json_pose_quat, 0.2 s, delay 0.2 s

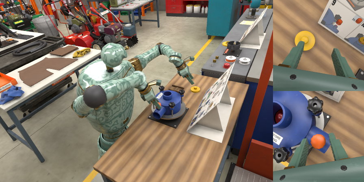R 415 28 1018, 34 31 -89, 68 -73 1, 44. L 463 414 965, 48 23 -85, 43 -90 0, 60. Base. Camera 879 -692 1717, -53 63 -57, 81 57 -13
{"right": {"position": [0.415, 0.028, 1.018], "rotation": [0.082, -0.904, -0.358, -0.220], "gripper": 0.044}, "left": {"position": [0.463, 0.414, 0.965], "rotation": [0.061, -0.936, -0.215, -0.271], "gripper": 0.060}, "base": [0.000, 0.000, 0.000]}

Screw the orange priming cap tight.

{"right": {"position": [0.416, 0.029, 1.017], "rotation": [0.014, -0.826, -0.556, -0.094]}}
